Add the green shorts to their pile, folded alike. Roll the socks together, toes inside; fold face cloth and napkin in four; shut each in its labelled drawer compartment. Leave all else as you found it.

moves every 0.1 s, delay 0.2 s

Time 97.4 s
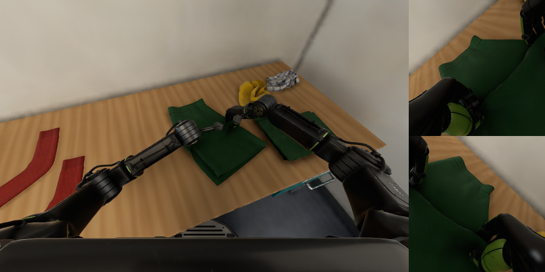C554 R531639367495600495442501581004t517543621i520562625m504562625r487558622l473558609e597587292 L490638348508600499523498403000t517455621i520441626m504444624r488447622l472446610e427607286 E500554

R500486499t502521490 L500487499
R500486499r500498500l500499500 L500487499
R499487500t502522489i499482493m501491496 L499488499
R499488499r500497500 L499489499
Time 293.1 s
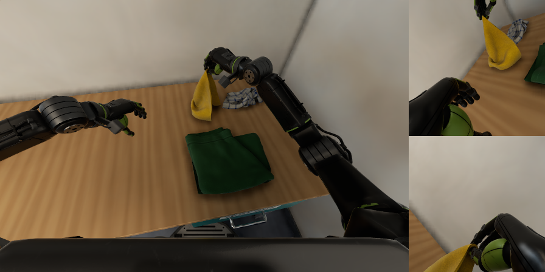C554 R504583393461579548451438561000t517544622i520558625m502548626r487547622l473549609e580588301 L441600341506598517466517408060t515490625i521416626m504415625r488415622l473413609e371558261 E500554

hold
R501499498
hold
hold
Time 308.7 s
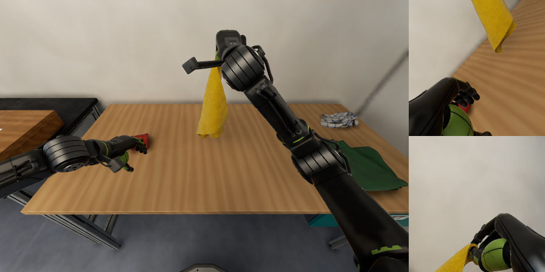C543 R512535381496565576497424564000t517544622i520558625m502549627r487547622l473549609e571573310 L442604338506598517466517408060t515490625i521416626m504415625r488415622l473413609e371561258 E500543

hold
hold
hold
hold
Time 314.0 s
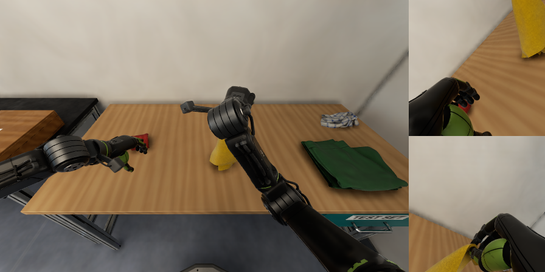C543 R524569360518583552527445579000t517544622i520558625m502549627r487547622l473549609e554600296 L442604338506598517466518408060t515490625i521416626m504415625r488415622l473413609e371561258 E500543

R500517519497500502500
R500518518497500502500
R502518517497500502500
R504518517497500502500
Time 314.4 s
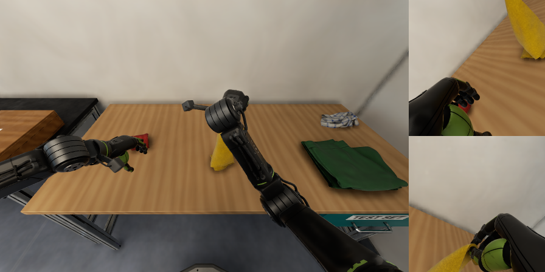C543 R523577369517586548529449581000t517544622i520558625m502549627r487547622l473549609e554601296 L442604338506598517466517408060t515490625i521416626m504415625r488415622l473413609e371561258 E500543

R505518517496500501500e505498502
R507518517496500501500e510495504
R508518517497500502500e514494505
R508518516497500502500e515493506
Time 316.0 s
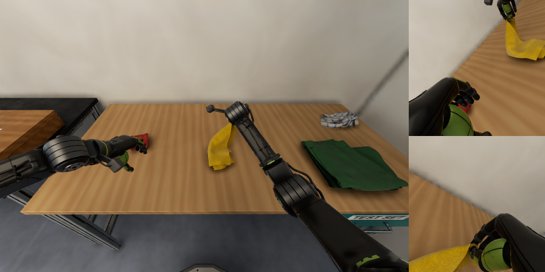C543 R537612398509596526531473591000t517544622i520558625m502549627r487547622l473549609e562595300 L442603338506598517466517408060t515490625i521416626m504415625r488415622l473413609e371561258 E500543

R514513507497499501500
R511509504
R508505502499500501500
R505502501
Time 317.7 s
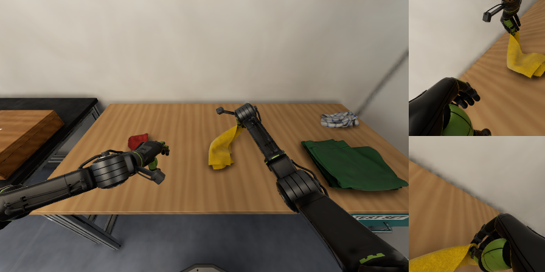C543 R545621404506598520530479593000t517544622i520558625m502548627r487547622l473549609e564593301 L464609339507595530474531408052t515486625i521419626m504419625r488418622l473417609e383578273 E500543

L535510503507496498500t500494500i499504500
L535510503507496498500t499500500i500502500m500503500r500503500l500502500
L535511503507495498500t500495500i500503500m500501500e536524513
L535512503507495498500t500501500i500501500m500503500r500503500l500502500e537522511
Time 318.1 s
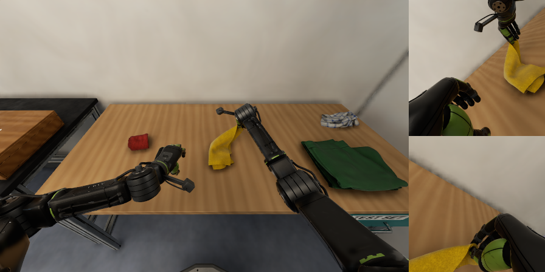C543 R545621404506598520530479593000t517545622i520558625m502548627r487547622l473549609e564593301 L479614341507591540481541411047t515483624i521422626m504421625r488420622l473419609e396590281 E500543

L534511504507495499500t500496500i500503500m500501500l500502500e539521508
L534512504506494500500t500501500i500501500m500499500r500502500l500503500e541519507
L534512505506493500500t500496500i500503500m500501500l500502500e543516506
L534513505506493500500t501500500i500501500m500504500r500503500l500502500e543514504
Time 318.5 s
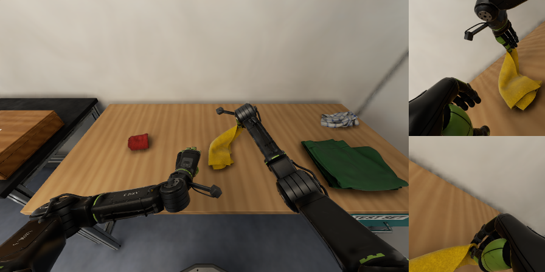C543 R545621404506598520530479593000t517545622i520558625m502548627r487547622l473549609e564593301 L494619344506587550489550414042t515481624i521424625m504423625r488423622l472421609e413601286 E500543

L534513506506494500500t500495499i500503499m500502500e543512503
L533513506506493500500t500499500i500501500m500504500r500503500l500503500e543509501
L532514507506493500500t500495500i500503500m500501500l500502500e544507499
L532514508506493500500t500500501i500501500m500503500r500502500l500502500e544504498
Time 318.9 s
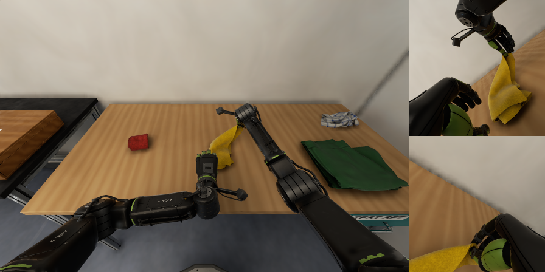C543 R545621404506598520530479593000t517545622i520558625m502548627r487547622l473549609e563593301 L509625347500582557498557418037t515478624i521427625m504426625r488426622l472423609e432607288 E500543

L528514507505493500500t500494499i500503500
L524511506505494500500t500501500i500501500m500502500l500502500
L517509505504496500500
L511506503502497500500m500501500l500501500
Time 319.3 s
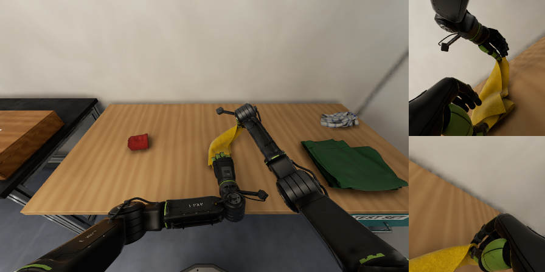C543 R545621404506598520530479593000t517545622i520558625m502548627r487547622l473549609e563593301 L523632351493577564507564423031t515475624i521430625m504428625r488428622l472426609e451609287 E500543

L505502501t500502500
L500500500501500499500
L499499499
L499499499500500500500
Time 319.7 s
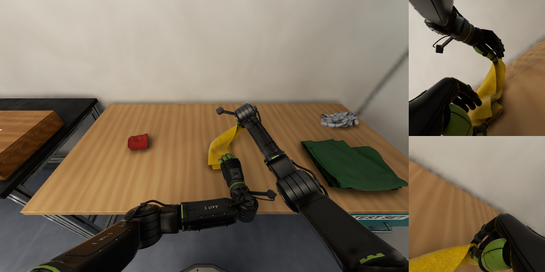C543 R545621404506598520530479593000t517545622i520558625m502548627r487547622l473549609e563593301 L528635353490575566510567426031t515476624i521430625m504429625r488429622l472427609e460609285 E500543

hold
L499500501
L499503502
L499505504
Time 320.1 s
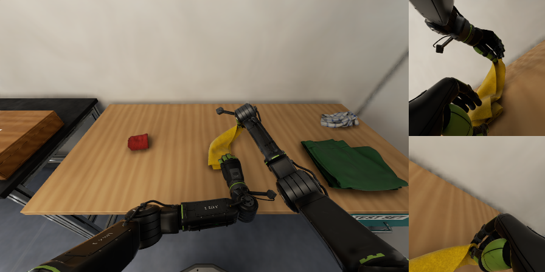C543 R545621404506598520530479593000t517545622i520558625m502548627r487547622l473549609e563593301 L529635353490574566511567427032t515477624i521430625m504430625r488429622l472427609e460609285 E500543

L499506505
L499504507
L499502509
L498501510e502493507
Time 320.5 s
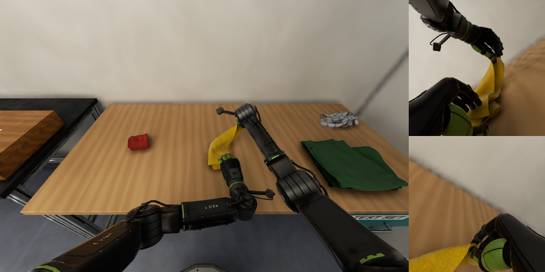C543 R545621404506598520530479593000t517545622i520558625m502548627r487547622l473549609e563593301 L528637355490574566511567427032t515477624i521430625m504430625r488429622l472427609e461609285 E500543

L497499510e501492509
L498497509e500492509
L498495508e500492509
L498492507
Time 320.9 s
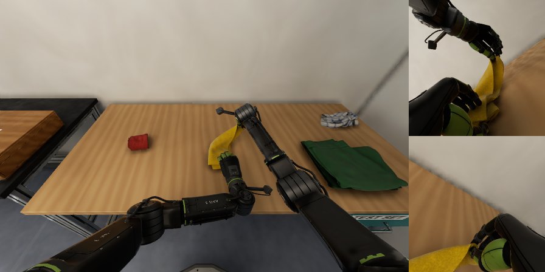C543 R545621404506598520530479593000t517545622i520558625m502548627r487547622l473549609e563593301 L528638359490574566511567427032t515477624i521430625m504430625r488429622l472427609e462607287 E500543

L497491506
L498492506
L498494506
L498496504
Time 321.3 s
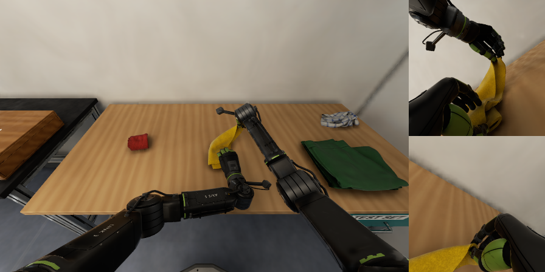C543 R545621404506598520530479593000t517545622i520558625m502548627r487547622l473549609e563593301 L528636363490574566511567427032t515477624i521430625m504430625r488429622l472427609e461604290 E500543

L498497503
hold
hold
hold
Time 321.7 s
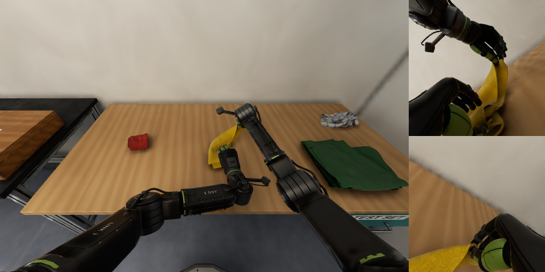C543 R545621404506598520530479593000t517545622i520558625m502548627r487547622l473549609e563593301 L527634365490574566511567426032t515477624i521430625m504430625r488429622l472427609e461603291 E500543

hold
L500498497
L500498495
L501498492
L501499490
L501499489
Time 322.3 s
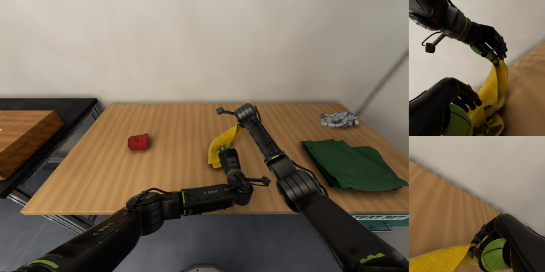C543 R545621404506598520530479593000t517545622i520558625m502548627r487547622l473549609e563593301 L527634364490574566511567427032t515477624i521430625m504430625r488429622l472427609e461603291 E500543

L501500489
L500503491
L500505493
L500506495
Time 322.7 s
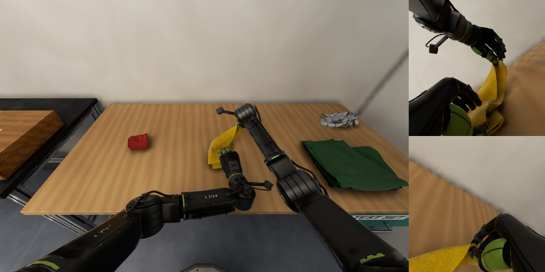C543 R545621404506598520530479593000t517545622i520558625m502548627r487547622l473549609e563593301 L528634361490574566511567427032t515477624i521430625m504430625r488429622l472427609e461605290 E500543

L500506497
L500505498
L499503499
hold
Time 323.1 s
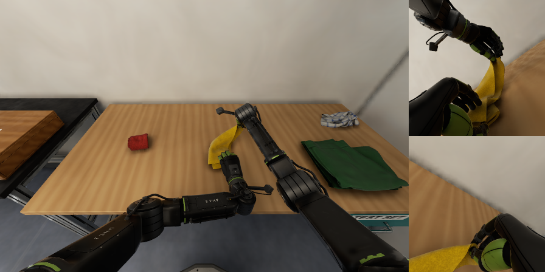C543 R545621404506598520530479593000t517545622i520558625m502548627r487547622l473549609e563593301 L529637359490574566511567427032t515477624i521430625m504430625r488429622l472427609e462606288 E500543

hold
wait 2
L499498499501500500500t500501500i500498500m500499500l500499500
L499497499503500500500t500503500i500497500m500497500r500498500l500497500
L499497498505500501500i500497500
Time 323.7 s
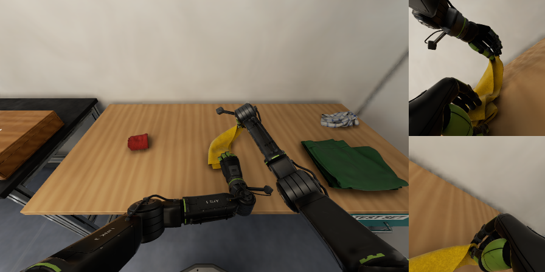C543 R545621404506598520530479593000t517545622i520558625m502548627r487547622l473549609e563593301 L529638358490574566511567427032t515477624i521430625m504430625r488429622l472427609e462606288 E500543

L499497498506500501500t500503500i500497500m500497500r500497500l500497500
L499498499506500501500e502498501
L499498499506500500500t500502500i500498500m500498500r500498500l500498500
L499498501506500500500
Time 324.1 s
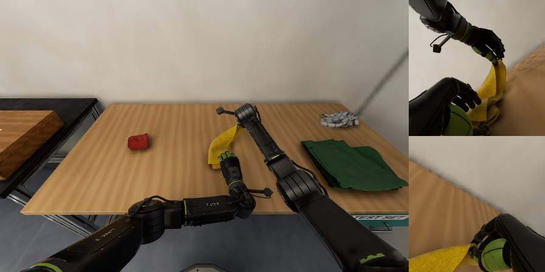C543 R545621404506598520530479593000t517545622i520558625m502548627r487547622l473549609e563593301 L528637358489569572510572432039t515480624i521426625m504426625r488426622l472424609e462607287 E500543

L499499502505500501500
L499499502504500501500
L499499502
L499499501501500500500
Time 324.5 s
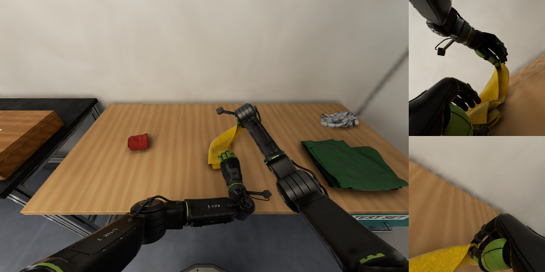C543 R545621404506598520530479593000t517545622i520558625m502548627r487547622l473549609e563593301 L528637359489563577509578437041t515481624i521425625m504425625r488425622l472422609e464606287 E500543

hold
hold
L499499500
L499498501
L499496501
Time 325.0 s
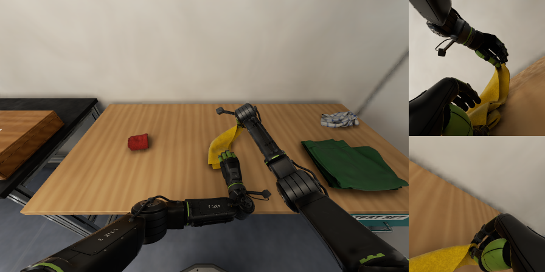C543 R545621404506598520530479593000t517545622i520558625m502548627r487547622l473549609e563593301 L528637360488561578509579439042t515481624i521425625m504425625r488425622l472422609e464606287 E500543

L499494501
L499492500
L499492499
L498492499
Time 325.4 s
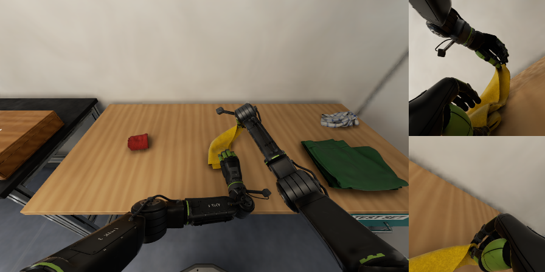C543 R545621404506598520530479593000t517545622i520558625m502548627r487547622l473549609e563593301 L528636361488562578509579439042t515481624i521425625m504425625r488425622l472422609e464606288 E500543

L498491499
L499491499
L499492499
L499493500
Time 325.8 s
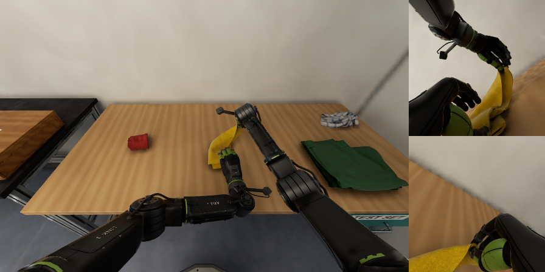C543 R545621404506598520530479593000t517545622i520558625m502548627r487547622l473549609e563593301 L528633361488562578509579439042t515481624i521425625m504425625r488425622l472422609e463605289 E500543

L499493500
L499494499
hold
L499498499
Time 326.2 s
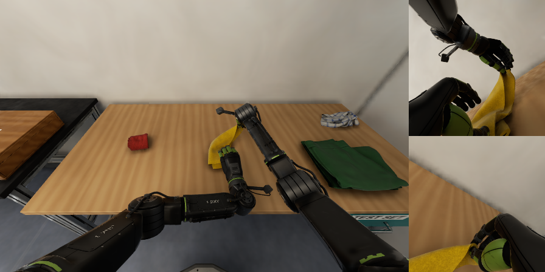C543 R545621404506598520530479593000t517545622i520558625m502548627r487547622l473549609e563593301 L528630361488562578509579439042t515481624i521425625m504425625r488425622l472422609e462605290 E500543

hold
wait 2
L499500497499500500500
L499502496498500499500t500499500
L499503495496500499500m500501500
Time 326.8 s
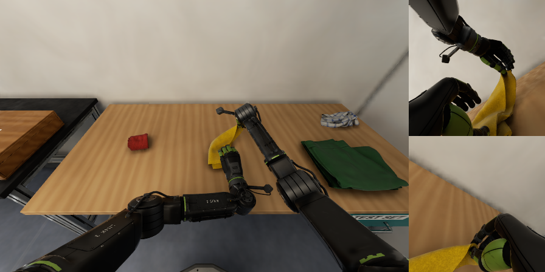C543 R545621404506598520530479593000t517545622i520558625m502548627r487547622l473549609e563593301 L528629361488562578509579439042t515481624i521425625m504425625r488425622l472422609e462605290 E500543

L499504494494500499500m500500501r500501500l500501500
L499506495494500499500t500495500i500502500m500501500
L499507497494500499500t500499500i500501500e500499501
L499507499495500499500i500501500
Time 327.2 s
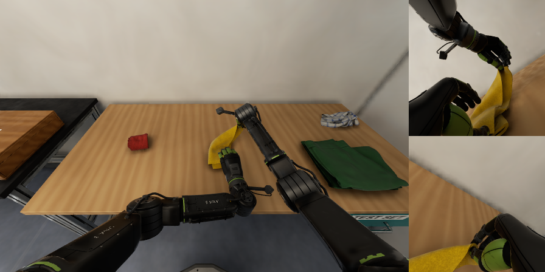C543 R545621404506598520530479593000t517545622i520558625m502548627r487547622l473549609e563593301 L528632359489567573510574433041t515480624i521425625m504425626r488425622l472423609e461605289 E500543

L499507501496500499500t500501500r500501500l500501500
L498505502496500499500t500501500m500501500
L498502504495500499500
L498499507496500500500
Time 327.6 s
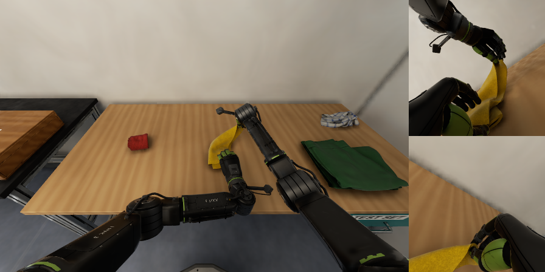C543 R545621404506598520530479593000t517545622i520558625m502548627r487547622l473549609e563593301 L528636359490573568511569428038t515479624i521426625m504426625r488426622l472424609e461606289 E500543

L498497508498500500500
L497496508498500500500
L497496508498500499500
L498496508498500499500e500493507
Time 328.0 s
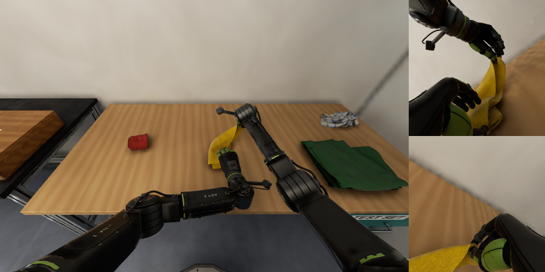C543 R545621404506598520530479593000t517545622i520558625m502548627r487547622l473549609e563593301 L527636362490576564511565425038t515480624i521426625m504427625r488426622l472424609e461605290 E500543

L498496506498500500500e500491509
L498495504e500491507
L498497502499500500500e500493505
L499498501
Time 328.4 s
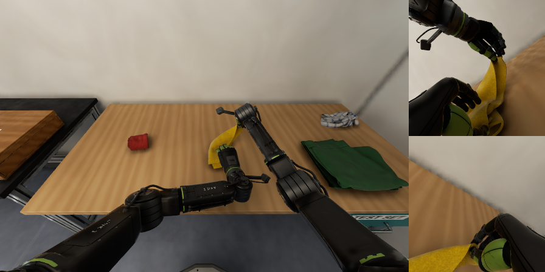C543 R545621404506598520530479593000t517545622i520558625m502548627r487547622l473549609e563593301 L527635365491578562511562423038t515480624i521426625m504427625r488426622l472424609e461602293 E500543

hold
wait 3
Lt500498500i500501500m500501500r500505500l500505500
Lt501489498i500505499m500503499
Lt500496500i500502500m500501500
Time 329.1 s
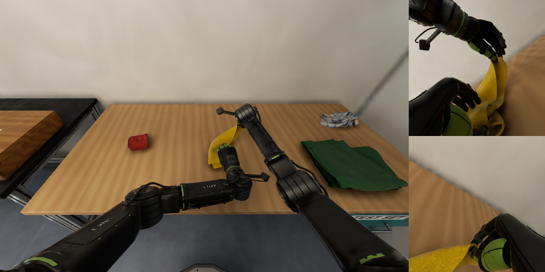C543 R545621404506598520530479593000t517545622i520558625m502548627r487547622l473549609e563593301 L527634366491579561511562422038t515480624i521426625m504427625r488426622l472424609e461600294 E500543

Lt501488498i500507499m500504499r500503500l501503500
L499499498t500500501i500501500m500500501
Lt501491498i500505499m500503499r500502500l500503500
Lt501483495i500509498m500506499r500503500l500503500
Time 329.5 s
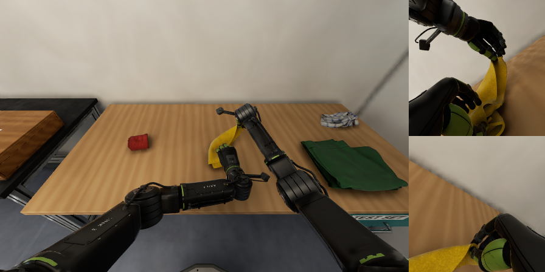C543 R545621404506598520530479593000t517545622i520558625m502548627r487547622l473549609e563593301 L527634366491579561511562422030t515473623i521429625m504428625r488431622l472429609e461600294 E500543

L499499498t502481494i500511498
Lt502483493i500511497m500507498r500503500l500503500
L499500498t501492497i500507498m500505499r500504500l500504500
Lt500496499i500506499
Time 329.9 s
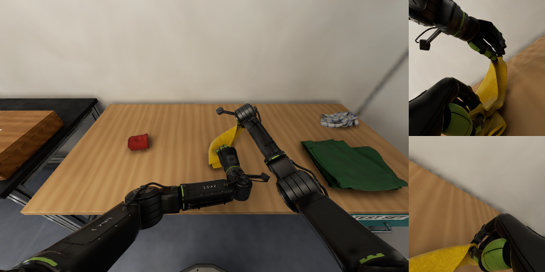C543 R545621404506598520530479593000t517545622i520558625m502548627r487547622l473549609e563593301 L527635366491579561511562422010t516460621i521437623m504433624r488434622l472432609e461601294 E500543

Lt500498500i499505499m500502500
Lt500494499i499507499m500503500r500502500l500502500
L499499498i499508498m500504500r500502500l500502500
Lt501491496i500510497m500505499r500502500l500502500
L500499498t501488495i500512496m500506498r500503500l500503500
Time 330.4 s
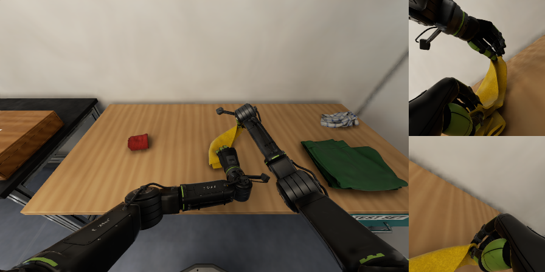C543 R545621404506598520530479593000t517545622i520558625m502548627r487547622l473549609e563593301 L527635365491579561511562422003t517456620i521439624m504438624r488439622l472437609e461601294 E500543

L500499498t501486494i500513496m500506498
Lt501483492i499514495m501507498
L499500498t501482492i499515495r500502499l500501500
Lt502482491m500507497l500501500
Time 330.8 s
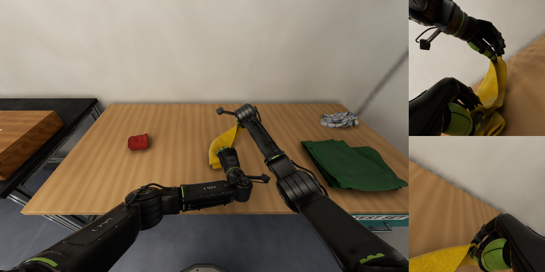C543 R545621404506598520530479593000t517545622i520558625m502548627r487547622l473549609e563593301 L527635365491579561511562422002t517456621i521439625m504439624r488442622l472440609e461601293 E500543

L499499498i500516494m500508497
Lt502481491i500517494r500502500l500502500
hold
hold
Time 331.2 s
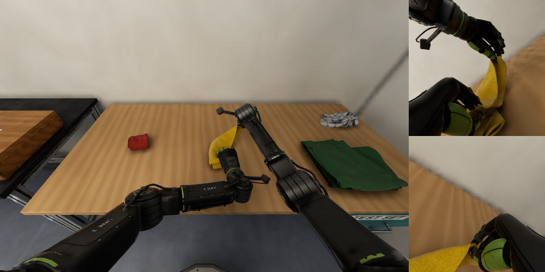C543 R545621404506598520530479593000t517545622i520558625m502548627r487547622l473549609e563593301 L527635364491579561511562422001t517455621i521439625m504440625r488444621l472442609e461601293 E500543

Lt501480490m500509496r500501500
Li499518493l500501500
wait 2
R499496498501499500500 L496496499500503500500r500501500
R499493497502498499500 L493493499499507500500
R498488496503497499500 L487487498499511500500
R497483495503496499500 L482482497498514499500m501508497
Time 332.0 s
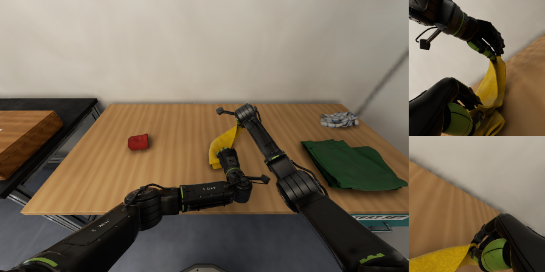C543 R545621404506598520530479593000t517545622i520558625m502548627r487547622l473549609e563593301 L527635364492579561510562422001t517455621i521439625m504441625r488445622l472444609e459601294 E500543

R496480493503496499500 L479479496498514499500t501480490e453489510
R496480492503497499500 L478477495499514500500e454485509
R496480491504496499500 L478476495499514500500
R495479490504495499500e510501497 L477476496499513500500m500508496
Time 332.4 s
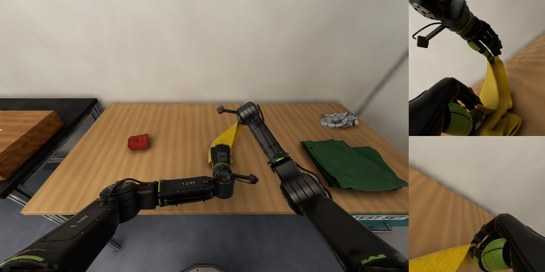C543 R544614402506597525524474594000t517545622i520558625m502548627r487547622l473549609e566595299 L520628364504580560495560420000t518455621i521439625m504441625r488446622l472444609e442598297 E500543

R494479488504495500500e510501497 L477477496499512500500
R493479486505495500500 L477478496499512500500
R491480484505495499500 L477478496500511500500m501508497
R491481483504495499500 L476478495500510500500
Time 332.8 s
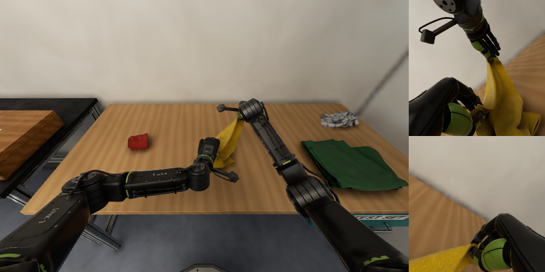C543 R542606398506595531518468593000t517545622i520558625m502548627r487547622l473549609e571596298 L511618362515581557479559422000t518455621i521439625m504441625r488446622l472444609e423591298 E500543

R490481482504495500500 L477478495500510500500
R490481482504495500500 L477478496500510500500t500479490e468474492
R490480481503495500500 L478478496500510500500e469472491
R490480480503495500500 L479477495499509499500
